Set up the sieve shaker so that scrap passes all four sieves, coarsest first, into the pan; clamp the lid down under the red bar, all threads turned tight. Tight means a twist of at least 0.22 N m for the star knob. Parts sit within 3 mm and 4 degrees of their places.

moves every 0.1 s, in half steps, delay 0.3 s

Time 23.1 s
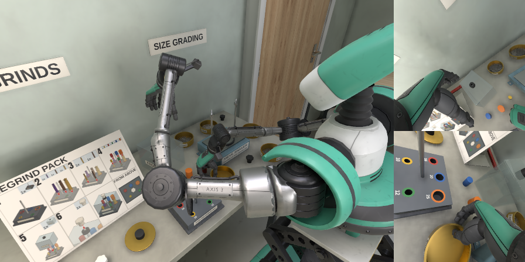C534 R505673414530595498405530509018t515531624i523563626m506563626r490540566l478539559e593634440 L466594420501600500564499423096t515512623i521394624m504394625r487393622l472396602e476597334

Rt500505500
Rt500505500i500494500m500494500
Rt500505500i500494500m500494500
Rt500505500i500494500m500494500
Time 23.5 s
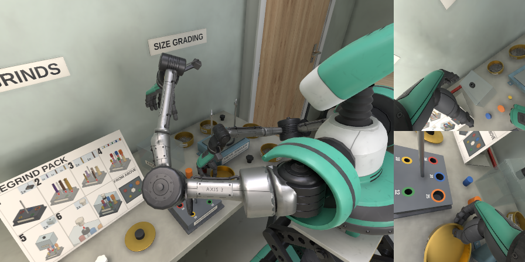C534 R506673414530595498405530509011t515534625i524559626m506560626r490540566l479539560e593634440 L466594420501600500564499423096t515512623i521394624m504394625r487393622l472396602e476597334

Rt500505500i500495499m500494499
Rt500504498m500497498l500500499
Rt501511496i499495498m499496497r500500497l500500498
Rt502518493i498493497m499493496l501500497
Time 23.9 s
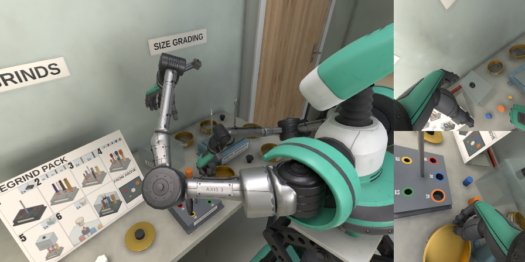C534 R505673414530595498405530509001t515538625i524553626m507554626r490540566l479539560e593634440 L466594420501600500564499423096t515512623i521394624m504394625r487393622l472396602e476597334

Rt502518493m499493496r500500497
Rt502518493i498492497m499492496r500500497l501501497
Rr500500497
R500494500r500500497l500500498
R502478500m500492496r500500497l500500498
